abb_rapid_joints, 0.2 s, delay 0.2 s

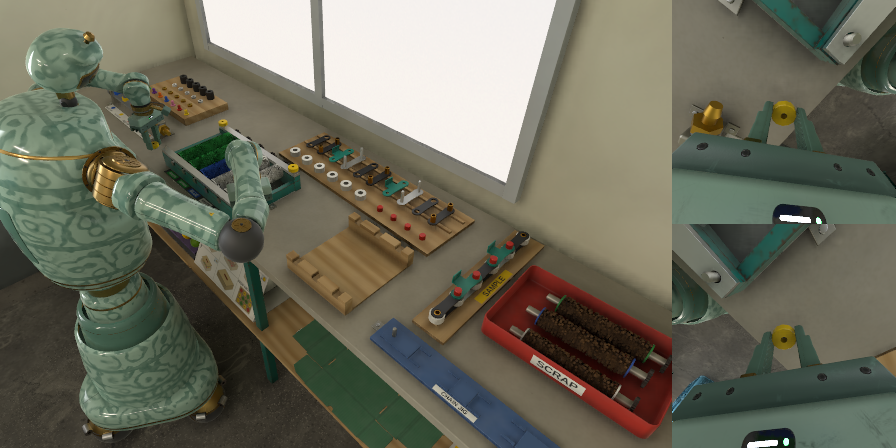R joints 70 72 -64 134 121 -115 -147, 366 -292 50, -1 1 -100, 91 -41 -1, 30. L joints 94 75 -91 137 -129 103 142, 352 296 44, -1 -1 -100, -92 -38 1, 31. Torso joints 267. Base. Camera -122 -1181 888, 50 56 -66, 74 -68 -2
T_ROB_R: MoveAbsJ [70.3,71.6,-63.6,134.3,120.7,-115.5,-146.9], vmax, fine, tool0;
T_ROB_R: g_MoveTo 30.2;
T_ROB_L: MoveAbsJ [93.6,75.4,-91.4,136.8,-128.8,103.3,141.7], vmax, fine, tool0;
T_ROB_L: g_MoveTo 30.9;
Set_torso [266.8];
Set_base [0.0,0.0,0.0];

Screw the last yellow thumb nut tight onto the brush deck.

T_ROB_R: MoveAbsJ [81.7,67.4,-63.1,134.9,137.3,-126.9,-144.1], vmax, fine, tool0;
T_ROB_R: g_MoveTo 21.3;
T_ROB_L: MoveAbsJ [103.9,70.2,-87.6,137.2,-121.8,113.4,141.7], vmax, fine, tool0;
T_ROB_L: g_MoveTo 22.0;
Set_torso [268.2];
Set_base [-0.1,0.0,0.0];
